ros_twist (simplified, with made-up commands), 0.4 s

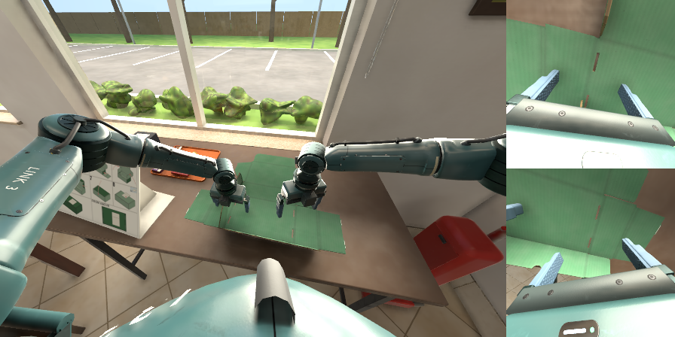R 436 -106 111, 1 0 -100, 33 -94 1, 110. L 492 120 24, 13 -3 -99, -15 -99 1, 110. Base. Head 5 42. Camera 112 7 567, 74 6 -67, 8 -100 0

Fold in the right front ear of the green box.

right_twist: {linear: {x: -0.200, y: 0.008, z: 0.000}, angular: {x: 0.00, y: -0.01, z: 1.19}}
right_gripper: {position: 0.110}
left_twist: {linear: {x: -0.001, y: 0.000, z: -0.050}, angular: {x: 0.00, y: 0.00, z: 0.00}}
left_gripper: {position: 0.110}
cmd_vel: {linear: {x: 0.000, y: 0.000}, angular: {z: 0.000}}
head: {pan: 0.00, tilt: 0.00}
